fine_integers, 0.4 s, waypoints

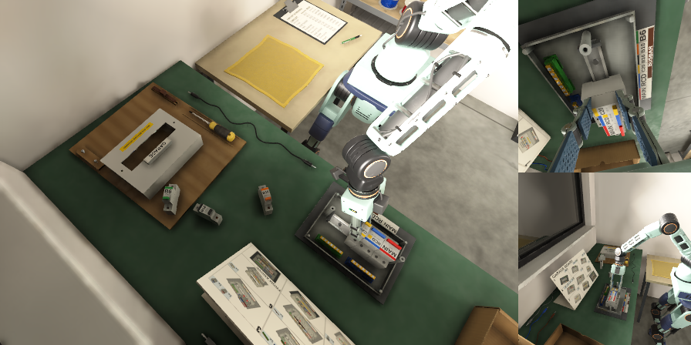R 512 195 96, 0 42 -91, -100 -1 0, 43. Base. Camera 830 46 755, -36 -23 -91, -63 77 6
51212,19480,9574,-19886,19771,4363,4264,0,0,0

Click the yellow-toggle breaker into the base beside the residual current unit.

51236,19586,8877,-19865,19761,4363,3366,-7,-12,-2
